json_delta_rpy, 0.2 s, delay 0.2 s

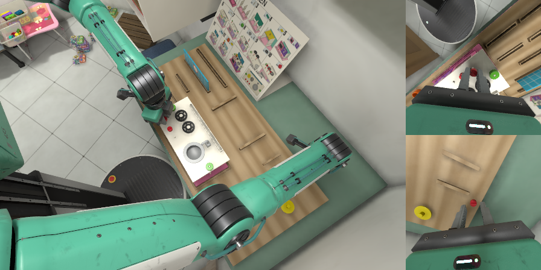R 664 -393 854, 0 0 -100, 87 49 0, 33. L 364 2 963, 0 0 -100, 80 60 0, 17. Base. Camera 320 -348 1620, 16 32 -93, 81 -58 -6

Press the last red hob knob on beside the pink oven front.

{"right": {"position": {"x": -0.1, "y": 0.3, "z": -5.7}}, "left": {"position": {"x": -0.6, "y": 0.5, "z": -5.2}, "grip": 0.00}}
